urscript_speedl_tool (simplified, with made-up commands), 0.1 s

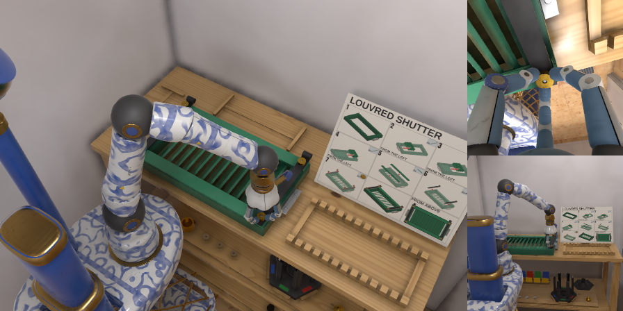R 50 1150 703, 1 100 0, 14 0 -99, 19, tips 0 -17 146, 15 7 146, -16 9 146. Base. Camera 1220, -2 78 63, 100 3 0

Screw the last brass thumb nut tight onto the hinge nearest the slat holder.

speedl(in_tool([0.000, 0.000, 0.000, 0.00, 0.00, 0.54]), a=5)
rq_move(248)
set_thumb([0.000, 0.000, 0.000])
set_index([-0.016, -0.001, -0.010])
set_middle([0.012, -0.006, -0.007])
set_base([0.000, 0.000, 0.00])
